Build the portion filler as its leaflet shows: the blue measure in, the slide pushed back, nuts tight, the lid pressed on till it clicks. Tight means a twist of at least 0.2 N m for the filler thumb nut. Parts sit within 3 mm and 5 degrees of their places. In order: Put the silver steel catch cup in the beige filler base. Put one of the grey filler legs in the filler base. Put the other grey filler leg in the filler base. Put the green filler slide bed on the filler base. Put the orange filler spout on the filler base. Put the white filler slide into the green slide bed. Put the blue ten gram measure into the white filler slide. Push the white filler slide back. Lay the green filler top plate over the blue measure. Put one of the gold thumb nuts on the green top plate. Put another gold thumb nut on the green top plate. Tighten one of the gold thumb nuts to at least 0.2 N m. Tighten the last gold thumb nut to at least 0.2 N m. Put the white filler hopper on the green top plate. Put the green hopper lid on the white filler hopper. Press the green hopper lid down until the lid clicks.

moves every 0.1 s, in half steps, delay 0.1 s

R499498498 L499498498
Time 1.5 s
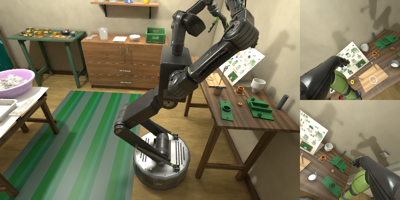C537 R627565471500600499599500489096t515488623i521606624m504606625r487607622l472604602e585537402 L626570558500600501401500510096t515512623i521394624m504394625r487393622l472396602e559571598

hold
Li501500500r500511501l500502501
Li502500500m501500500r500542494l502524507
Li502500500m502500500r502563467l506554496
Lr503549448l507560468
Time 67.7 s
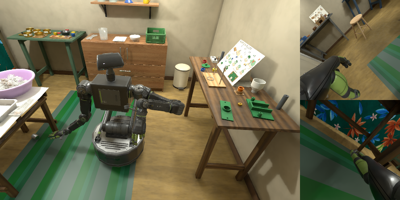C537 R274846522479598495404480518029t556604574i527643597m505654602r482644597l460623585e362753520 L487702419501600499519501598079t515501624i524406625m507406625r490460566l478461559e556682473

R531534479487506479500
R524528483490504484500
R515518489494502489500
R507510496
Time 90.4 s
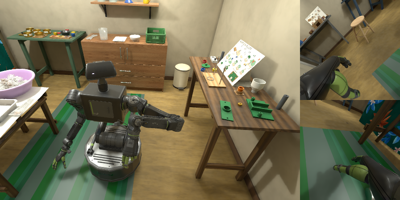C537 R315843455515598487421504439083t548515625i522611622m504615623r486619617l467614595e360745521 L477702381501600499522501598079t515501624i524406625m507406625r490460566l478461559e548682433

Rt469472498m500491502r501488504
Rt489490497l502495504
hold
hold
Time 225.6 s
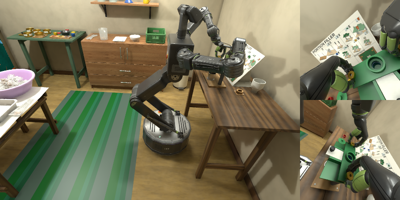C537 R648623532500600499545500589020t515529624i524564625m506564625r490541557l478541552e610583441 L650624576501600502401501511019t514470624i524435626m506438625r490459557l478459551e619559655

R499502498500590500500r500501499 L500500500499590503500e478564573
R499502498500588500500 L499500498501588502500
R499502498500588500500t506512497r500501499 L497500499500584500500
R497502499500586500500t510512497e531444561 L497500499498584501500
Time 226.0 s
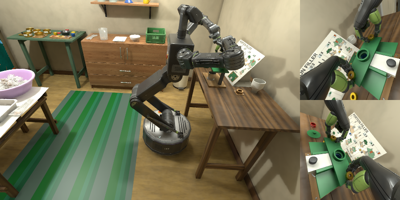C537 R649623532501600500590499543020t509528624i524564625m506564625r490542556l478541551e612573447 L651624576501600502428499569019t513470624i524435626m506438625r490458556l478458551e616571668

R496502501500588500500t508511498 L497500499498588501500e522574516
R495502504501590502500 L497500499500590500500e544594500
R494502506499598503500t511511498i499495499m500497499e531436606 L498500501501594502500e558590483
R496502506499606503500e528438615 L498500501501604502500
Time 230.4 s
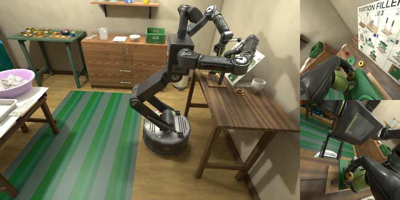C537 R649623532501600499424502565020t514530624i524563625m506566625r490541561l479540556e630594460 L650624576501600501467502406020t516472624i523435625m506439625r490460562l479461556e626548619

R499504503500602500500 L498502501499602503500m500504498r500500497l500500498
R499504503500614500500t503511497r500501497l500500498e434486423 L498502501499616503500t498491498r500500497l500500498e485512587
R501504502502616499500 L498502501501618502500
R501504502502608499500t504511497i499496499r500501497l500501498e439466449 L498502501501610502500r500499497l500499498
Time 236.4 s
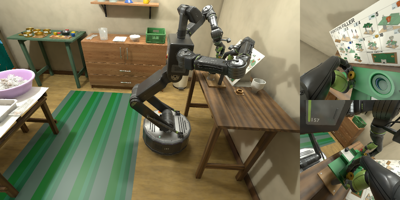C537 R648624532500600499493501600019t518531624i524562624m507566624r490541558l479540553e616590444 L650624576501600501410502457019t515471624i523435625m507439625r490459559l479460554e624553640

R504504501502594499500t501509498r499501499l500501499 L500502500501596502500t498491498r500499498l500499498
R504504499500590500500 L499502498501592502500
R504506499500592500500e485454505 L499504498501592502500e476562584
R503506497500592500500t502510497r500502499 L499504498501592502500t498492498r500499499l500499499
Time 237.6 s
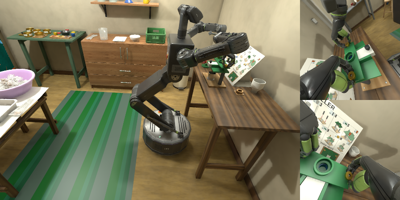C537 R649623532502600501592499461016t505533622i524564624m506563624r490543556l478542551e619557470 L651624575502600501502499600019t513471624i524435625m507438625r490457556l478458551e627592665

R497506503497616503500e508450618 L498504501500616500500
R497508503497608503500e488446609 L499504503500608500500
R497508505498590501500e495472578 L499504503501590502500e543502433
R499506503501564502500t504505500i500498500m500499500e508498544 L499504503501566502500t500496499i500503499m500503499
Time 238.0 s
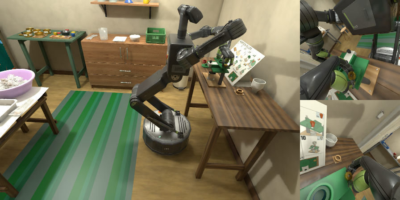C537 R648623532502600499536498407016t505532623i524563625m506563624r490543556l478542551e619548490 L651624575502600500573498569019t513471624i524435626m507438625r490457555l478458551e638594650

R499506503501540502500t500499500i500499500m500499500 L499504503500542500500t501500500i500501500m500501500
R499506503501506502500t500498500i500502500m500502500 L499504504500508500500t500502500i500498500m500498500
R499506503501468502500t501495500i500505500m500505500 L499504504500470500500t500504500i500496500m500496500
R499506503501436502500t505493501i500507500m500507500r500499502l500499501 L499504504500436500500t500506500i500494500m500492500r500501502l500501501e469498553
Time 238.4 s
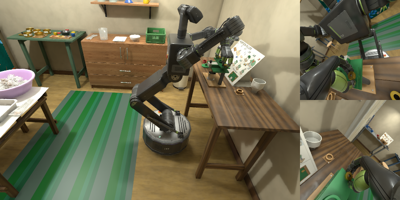C537 R648623532502600499520499402018t503531623i524564625m506564624r490543556l478542551e620548491 L651624575502600501584498554022t513472624i524435625m506437625r490457555l478458551e639594649

R496506501501412502500t509492501i500507500m500504500r500500504l500498504 L501502504500410500500t502506500i500494500m500492500r500502506l500500503
R496506499499398503500t510492502i500506501m500502501r500499504l500499503 L501502502499398498500t502502500i500494500m500493500r500501504l500501503
R497506497499394503500t510492502i500505501r500497504l501499506e481518412 L500502500497394499500i500495500r500503504l501502506e439482571
R497506497501396502500t507492502r500498504l501499504 L499502498497396499500i500496501r500502504
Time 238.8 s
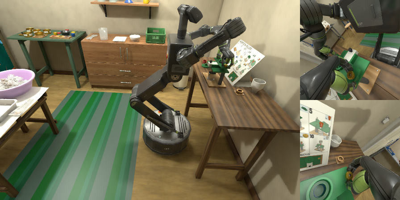C537 R648623532501600500576499435028t514526623i523571625m506569625r490542560l478540555e616550476 L651625576502600502532498595033t514477624i524430625m507428625r490459560l478459554e628591664

R497508497500400500500r500499505l501499504 L499502498497402499500e449466543
R497508497500406500500t500495501i500502501 L500502500497406499500m499501501l500500502
R497508497498408501500t495502500i500499500m500499500e474556410 L500504500500410500500t500499500r500500502e474458511
R498508494498410501500t493508498i500496499m500497499r500500499l500500499e470560417 L500504500500410500500m500502501
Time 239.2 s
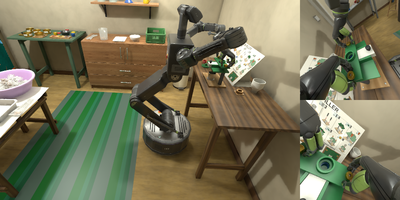C537 R648623532501600500600499502034t523522625i523574626m506569625r490540565l479539559e610560455 L650624576502600501461500592034t515477624i524428625m506427625r490461564l478461559e620583670

R500508494499412503500t495512497i500494498m500495498r500500497l501500497e474562429 L500504500500412500500r500499501
R501508496501414502500t497510498i500495499e481562443 L499504498500414500500i500499501m500502500r500499501l501500500
R499506498500414500500r500500497l501500497e490556459 L500504500500414500500
R502506499500416500500t498504500m500497500r500500497e506562473 L500504500501416502500i500501500
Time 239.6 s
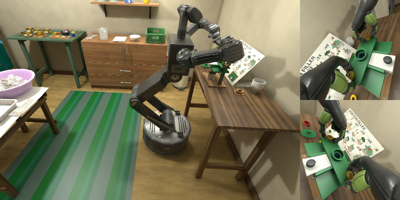C537 R648624532501600500573500568021t518531623i523568624m506567624r490540562l479539556e606572443 L650624576502600501410501543032t514476624i524428626m506430625r490460566l479461559e622573663

R502506499500416500500t497501500i500500501m500498500l500500498e524580483 L498504501503418501500t502497500i499502500m500502500
R502506499498412501500t497499501i500501501m500499501r500500497l500500498e539586497 L498504501503412501500t502492499i499504499m500504499r500500498l500500498
R500506500499404503500t497499500i500502501m500500501r500501498l500501499 L498504501501404502500i499504499r500500497e528442400
R498508501499398503500t499500500i501500500m500499500r500502500 L498504501501398502500t500497499m500501499l500500497
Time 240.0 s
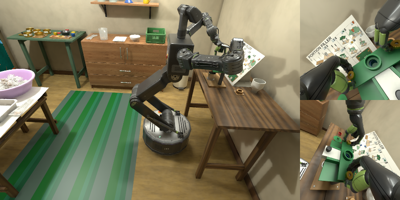C537 R649623532501600499516500599023t516529624i523569625m506566625r490540559l479539554e613587442 L650624576501600501402501479023t514472624i523433625m506434625r490460564l479461558e628561646

R496508501499394503500r500501502l500501501 L497504499501396502500t501499500m500501500r500500497e515454394
R494508502497390503500t500499500r500500503l500500502 L496504499501394502500t502500500i500499500l500499498e491438391
R494506502496390501500l500500502 L496504499501392502500i501498501m500500501r499499498e472434393
R494506502498402501500t500504499i500498500m500499500 L497504497501402502500t505496500i500500501m500502500e481460413
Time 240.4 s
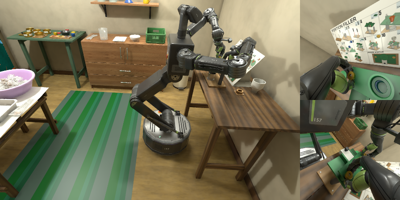C537 R649624532501600500450501586023t515528624i524568624m506565624r491541561l479540555e626592455 L650624576501600501438501421023t512472623i523434624m506434625r490460561l479460556e626549624

R496506499498420501500t500510498i500497500m500497499r499500499l500500499 L499504496501422502500t504492499i500503500m500504499r500499498l500500498
R498506501496448501500t498512497i500496500m500496499r499500497l500501498 L499504498501450502500t503491498r500499497l500499498
R497506503496476501500t497512497 L498504501499478503500t501491498i499505499m500504499l500499498
R497506503498492501500r500501497l501501498 Lt503491498r500499498l500499498
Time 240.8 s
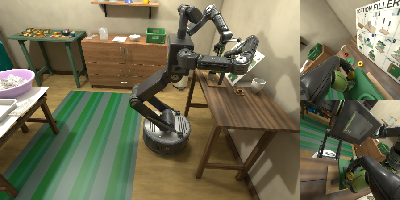C537 R649623532501600499415501553023t521527624i523566624m506565624r490541560l478540555e632593464 L650624575501600501483501402020t512470623i524434625m506436625r490459559l478459553e626547616

Rl500501498 Lr500499498l500499498
hold
Rr500501498l500501498
hold
R499506503500516500500 L496504501499516503500
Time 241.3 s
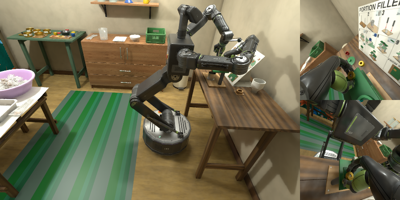C537 R649623532500600499414501552022t521527624i523565624m506565624r490542557l478542552e632593464 L650624576501600501484501401020t512470623i524435625m506437625r490458557l478458551e626547616

R499506503500546500500 L496504501501542502500
R499506503499576498500 L496504501501570502500
R501506502499600498500e445494426 L499504503499592503500t500490498i500505499r500499499
R501506502500612500500t500509498m500495499r500501499 L499504503499602503500e487504574
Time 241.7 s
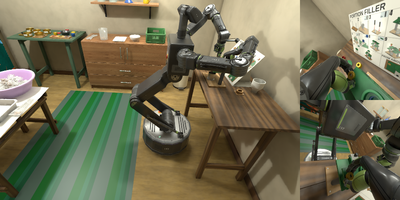C537 R648624532501600499443501582019t517530624i524563624m506565624r490542556l478542551e624592452 L650624576501600501448502414020t515470623i523434625m506437625r490458556l478458551e624547624

R501506502500614500500 L499504503501604502500t498491498
R503506501500608500500e438468447 L501504502501600502500
R502506499500598500500 L501504502501590502500
R502506499500592500500t502508498i499499500m500494499e462458481 L501504502501582502500e483540586
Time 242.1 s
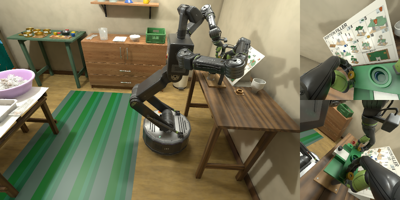C537 R648624532500600499520501598019t518531624i524563624m506566624r490543556l478542551e611586442 L650624576501600501404501471019t514470624i524434625m506437625r490457556l478458551e622552643

R501506497500590500500 L501504502501580502500
R501506497500588500500 L500504500500580500500
R499508498499590503500 L500504500500582500500t497492498e479556577
R499508498499594503500t507511497m499493498 L500504500501584502500
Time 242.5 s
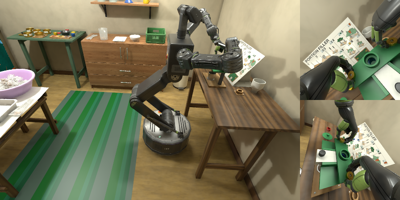C537 R648623532501600500576499565021t513529624i524565625m507566625r490543556l478542551e609576443 L650624576501600501404501530019t514469624i524434625m506437625r490457556l478458551e618562660

R497508499501594502500 L500504500501586502500
R496508501501594502500t506511498e536438576 L501504502500586500500
R495508504499596503500e539436592 L501504502500586500500
R496506506499596503500e537438604 L501504502500584500500t500490498m500504499e524572515
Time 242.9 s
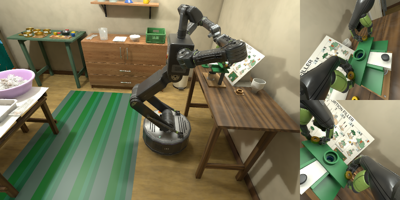C537 R649623531502600501600498502017t504531623i524565624m506562624r490543556l478542551e616564457 L651624576502600502440500580019t512470624i524435625m506437625r490457556l478458551e616574669

R496506506499600503500e531442610 L501504502501590502500e542590501
R497508505499606503500t509507499i499495500m500496500 L501504502501596502500
R499508504499612504500e519460612 L500504500499602503500
R499508504499616504500m500496499e507462607 L502504499499606503500
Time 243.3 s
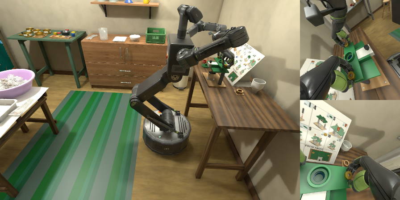C537 R648623532502600501575499433014t505534623i524565625m506562625r490543556l478542551e621553479 L651624575502600502502498600019t512469624i524434625m506436625r490457556l478458551e626588666

R499508504499604503500i499496499e510482585 L500504500500608500500
R499508504499584503500e510494560 L499504498500608500500
R501508502501552502500e504496537 L499504498501596502500
Rt508507499 L499504498501576502500i499507498m500506498
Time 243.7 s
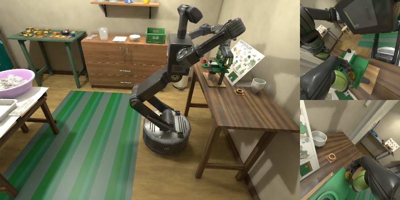C537 R648623532501600499515499401014t505534622i524565625m506561624r490543556l478542551e621549492 L651624575502600501572498570019t512469624i524434625m506436625r490457556l478458551e637591651

L500504500501546502500
R503506501500502500500 L500504500499520503500e506498487
L500504500498506501500
Rt507507499
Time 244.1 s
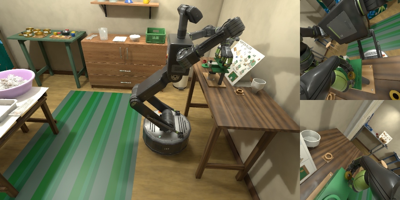C537 R648623532501600499511499401014t505534622i524565625m506561624r490543556l478542551e621549492 L651624575502600501588498547019t512470624i524435625m506436625r490457556l478458551e640590647

Rt506506499i499496499m500497499 Lt500492498i500505499m500504499
R503502501500494500500t502502500i500499500m500499500 L501500502499494503500t500496499i500502500m500502500
R503496501500488500500t500499500i500501500m500501500 L501496502499488503500t500501500i500499500m500499500
R501496502500490500500t500497500i500503500m500503500 L500494500498490501500t501503500i500497500m500497500
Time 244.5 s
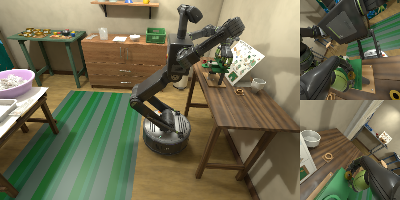C537 R648623532501600500514499401015t504534623i524565625m506561624r490543556l478542551e621549492 L651624575502600501587498550020t511470624i524434625m506436626r490457556l478458551e639590647

R501496502499494498500t501496500i500505500m500505500 L500494500498494501500t501505500i500495500m500496500
R498496501500476500500t505492501i500505500m500507500r500498504l501498502 L500496500498476501500
R496498499500448500500t509492501i500502500m500506500l500499503 L498498501499448498500i500499500m500498500
R495498497500418500500t508495501i500499500r500498507l501498505 L496498501499418498500t501502500i500502500r500502502l500501502e456490563
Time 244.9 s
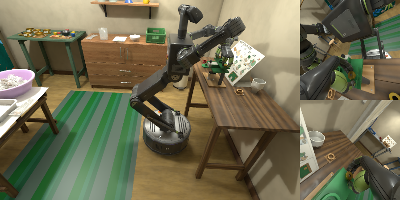C537 R649623532501600500536499407029t509526623i524571625m506569624r490541559l478541553e620549488 L652624575502600501573498568030t512475624i524429625m506431626r490457556l478458551e637590652

R495498497500398500500t506498501m500501501l500499504 L496496501500398500500r500502504l501502503
R497498499500392500500t504500501i500499500m500501501r500499506l501498505e480516410 L496496501500392500500t502501500i500501500m500499500r500501504l500501502
R499498503502392499500t502508499i500494499m500497499r500500503l500499503 L498498501497392499500r500500503l500500502
R501498508504396499500t501516496i501488498m500493498r500501499l500500499 L499500503497400499500r500500503l500500503e446466541
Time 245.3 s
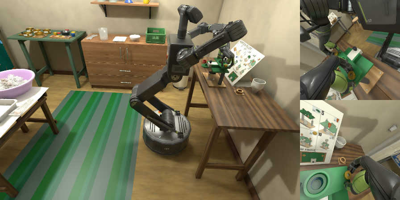C537 R648623530500600499586499449034t516524624i521576626m506571625r490540565l479539558e615553469 L651624575502600502514497599030t513476624i524431625m506430626r490459560l478459554e624586667

R503498514504404499500t501522493i502484496m500490496r500500497l501500497 L497500503497408499500t501500500r500500503l500500503e457454523
R501498521504408499500i504484497r500500497l501501497 L497498505498414501500i500499500r500500503
R499498528504408501500t499485504i507495500m501505502r500500502l500500502e474558424 L497498509498414501500l500500502
R493498534505406503500t499476506i508496500r500500502e474558435 L496500512497414499500r500500502
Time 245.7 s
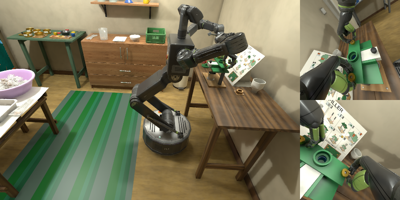C537 R649623527501600497599499513008t516544619i516571625m505562622r490540562l479539556e609564450 L651624574501600502448499586032t514477624i524430625m506430626r490459563l478459557e618577669

R487496538507404502500t499481505i510498501l500500503e480560446 L493498511497414499500t502498500
R487500536505404503500t500495501r500500502e493562460 L493498511500414500500r500501501l501501501
R498502507503410501500i503498500e499568465 L498498501500414500500r500501501
R503502491503410501500t500502499i500501500e520588478 L499500490502412499500t499500500i499502500
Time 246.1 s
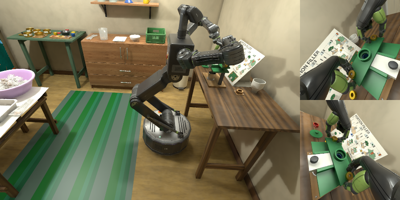C537 R648623534501600498569501573032t515522625i526568626m507570625r490540565l479539559e607576442 L650624578501600501407500537032t515476624i524428626m506430626r490459565l478460559e620565660

R502502489503406503500e544604500 L499498490503406501500t499501500
R501502496501402504500e553588518 L498498494501402502500
R499502503501396502500i499500500 L497500499501396502500e516444385
R497502505499388503500i498500500 L496500501500388500500
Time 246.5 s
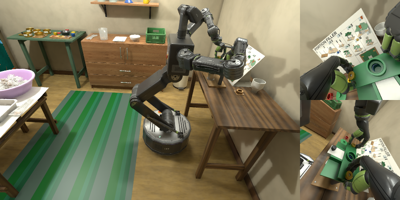C537 R649623531501600499505500600031t515524624i525570625m507570625r490540566l479539559e617593445 L650624575500600501405500468031t515476624i523430626m506430626r490460566l479461559e625552638

R497502503499384503500 L494500502502384499500e510468391
R497502505499386503500t500504500i499495500m500495500 L496500499501388502500t500495500i500506500m500506500l500500501e497470402
R497500503499404503500i500495500 L497500499501406502500
R497500503498428501500t500504500i501495500m500495500 L497500499500430500500t500495500i500506500m500506500
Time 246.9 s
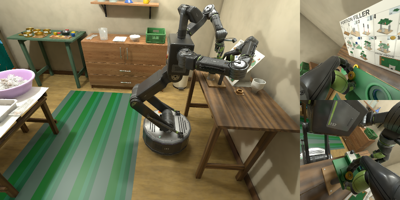C537 R649623532501600500429500570027t515525624i523567626m507567625r490540566l479539559e630596460 L650624575500600501461501408026t515474624i524433626m506433626r490460566l479461559e625546618

R497500503498460501500t500506499i500497499m500497499r500500499 L498500501500462500500t500496500i500501500m500506500
Rt500507498i500497498m500497498r500500498l500500499 Lt501493498i499505498m500504498l500500499
Rt500510498i499494499m500495499r500500497l500500498 Lt503480493i498511496m500509495r500500498l500500498
R497500499498506501500t500510498i499494499m500495499r500500497l500500497 L497500499500506500500t504469487i498516494m499513492r500500497l501500497
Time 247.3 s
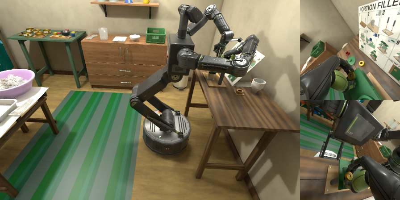C537 R649623532501600500414501551021t515529624i524565625m507565625r490540564l479539558e633596464 L650624576500600501484501401020t514471624i524436625m506437625r490460565l478460559e626547616

R498500501498526501500t501511497m499494498 L498498501500526500500t504468487i497518494m499514493r500500497
R498502501500552500500t502512497i499494498m499493497r500501498l500501498 L497498503500552500500m500514494r500500497l501499498
R497502499500576500500t502513496i499493498e461498441 L499498503498576501500r500500497l501500498e487494542
R497500499500590500500t502514496i499493498m500493497r499501498 L499498503498590501500t504473489i498517494m500510496r500500497l500500498
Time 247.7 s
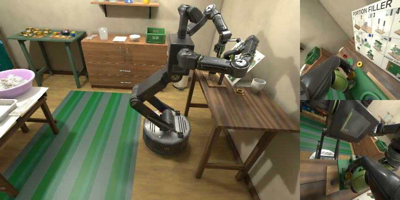C537 R648623532501600499437501577019t514529624i524563625m506564625r490541562l478540556e628596457 L650624576500600501451501413017t515470624i523435625m506439624r490460561l479460556e624546621

R498500501500596500500t503515495m500492497l501500499 L501498502500596500500t503477492i499515495m499508497r500500497l500500498
R498500501501598502500t503516495i499492498m500491497e444482439 L501498502500596500500t502479492m499507497l500500498
R497500499501598502500 L500498500500596500500m500507497r500499497l500499498
R497500499500596500500t503518495i498491498m500490497r500500499l500500499 L500498500500594500500l500499498e483538599
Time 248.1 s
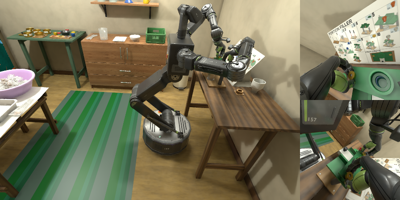C537 R648623532500600499503501600019t515530624i524563625m506564625r490541560l479540555e616593444 L650624576500600502405501468017t514470624i525436625m505439625r491460558l479460553e622550639

R497502499500596500500t503519494i498490497m500490496 L500498500500594500500l500499498
R497502499500594500500 L500498500500592500500i497514496r499499499e476558599
R497502499500592500500t503521493i498489497m500489496r500501499l500500499 L500498500500592500500t503477492i497515495l500499499
R497502499500592500500t503522492m500489495 L500498500500592500500t503478493i497514496r499498499e477562575
